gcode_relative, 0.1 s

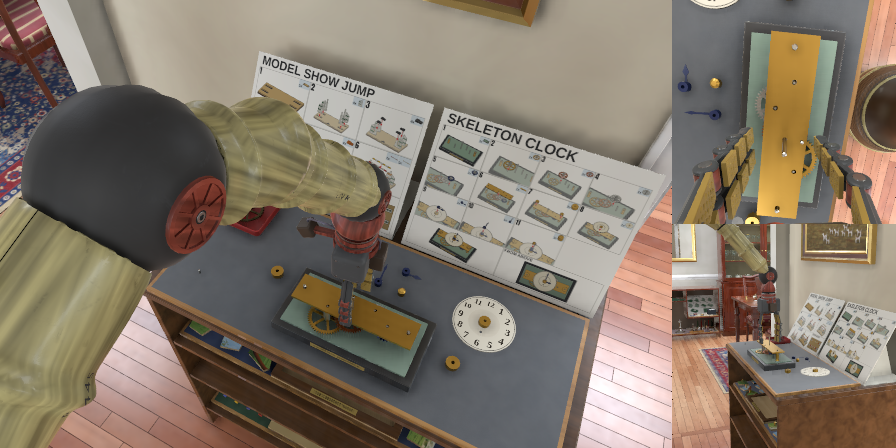R 645 -52 116, 1 0 -100, -99 -13 -1, 68. Base. Camera 200 -225 895, 58 27 -77, 44 -90 1

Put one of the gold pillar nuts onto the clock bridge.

G91 G1 X3.4 Y17.9 Z1.1 A0.0 B-0.4 C10.1 S38.6
